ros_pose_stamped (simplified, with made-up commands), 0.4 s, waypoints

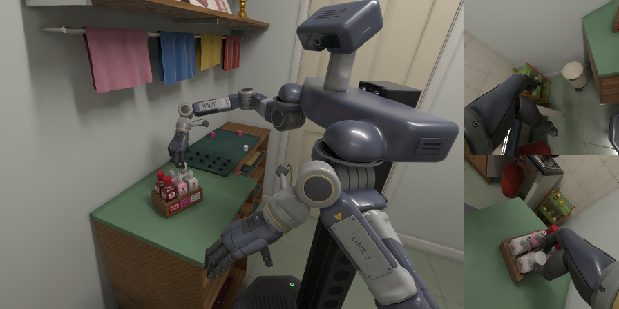R 498 -293 166, -1 0 -100, 22 98 0, 23, tips 15 25 124, 24 63 125, 5 65 125, -10 42 56, -22 42 51. L 293 294 264, 0 0 -100, -100 0 0, 96, tips 15 12 123, 21 -106 124, 4 -106 125, -13 -107 122, -28 -104 102. Base. Camera 343 619 678, -6 -89 -45, -100 5 4
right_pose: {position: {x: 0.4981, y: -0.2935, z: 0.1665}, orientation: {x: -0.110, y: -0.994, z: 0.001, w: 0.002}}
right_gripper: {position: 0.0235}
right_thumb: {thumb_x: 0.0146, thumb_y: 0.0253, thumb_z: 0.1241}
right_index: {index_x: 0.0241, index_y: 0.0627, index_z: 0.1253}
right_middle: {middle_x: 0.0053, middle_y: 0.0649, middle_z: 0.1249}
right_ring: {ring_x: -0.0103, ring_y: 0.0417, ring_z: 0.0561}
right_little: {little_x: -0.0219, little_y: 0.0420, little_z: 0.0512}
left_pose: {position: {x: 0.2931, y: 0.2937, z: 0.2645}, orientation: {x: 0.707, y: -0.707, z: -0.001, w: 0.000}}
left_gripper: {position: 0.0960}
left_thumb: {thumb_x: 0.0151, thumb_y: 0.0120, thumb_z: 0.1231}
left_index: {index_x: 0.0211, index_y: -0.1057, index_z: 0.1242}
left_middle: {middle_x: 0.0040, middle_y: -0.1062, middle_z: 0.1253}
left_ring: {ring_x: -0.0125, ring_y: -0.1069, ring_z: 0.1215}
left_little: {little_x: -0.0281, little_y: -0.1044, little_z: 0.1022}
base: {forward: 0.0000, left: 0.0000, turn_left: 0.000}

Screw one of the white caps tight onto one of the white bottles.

right_pose: {position: {x: 0.4978, y: -0.2944, z: 0.1660}, orientation: {x: -0.438, y: -0.899, z: -0.002, w: 0.001}}
right_gripper: {position: 0.0090}
right_thumb: {thumb_x: 0.0175, thumb_y: 0.0497, thumb_z: 0.1163}
right_index: {index_x: 0.0218, index_y: 0.0501, index_z: 0.1206}
right_middle: {middle_x: 0.0052, middle_y: 0.0529, middle_z: 0.1201}
right_ring: {ring_x: -0.0102, ring_y: 0.0436, ring_z: 0.0553}
right_little: {little_x: -0.0213, little_y: 0.0414, little_z: 0.0514}
left_pose: {position: {x: 0.2931, y: 0.2933, z: 0.2643}, orientation: {x: 0.707, y: -0.707, z: 0.000, w: 0.000}}
